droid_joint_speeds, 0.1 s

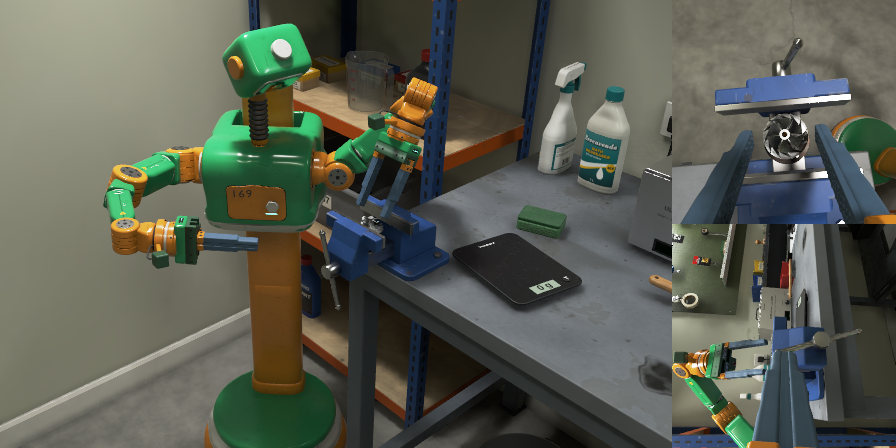R joints 105 20 -113 46 19 72 0, 456 48 1021, -8 99 -7, -1 -7 -100, 0. L joints 3 133 19 76 -30 93 -37, 340 268 1048, 35 -35 -87, -71 -71 0, 56. Torso joints 632. Camera 1660 280 1765, -86 -6 -50, -7 100 1

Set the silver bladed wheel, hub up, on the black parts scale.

[0.00, 0.00, 0.00, 0.00, 0.00, 0.00, 0.00, 1.00, 0.10, -0.16, -0.11, 0.39, -0.12, -0.27, 0.10, 0.30, 0.000]
